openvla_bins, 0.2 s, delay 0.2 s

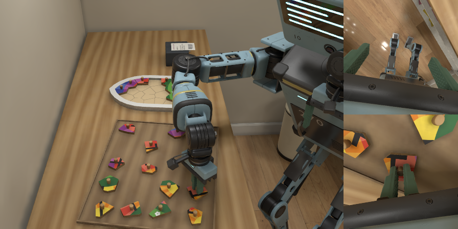R 80 226 1173, 1 80 60, -58 -49 66, 11. L 399 49 975, 1 80 60, -66 -45 60, 110. Base. Camera 915, -1 -80 -60

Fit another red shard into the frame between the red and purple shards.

128 118 121 128 128 128 16 128 128 128 128 128 128 255 128 128 128
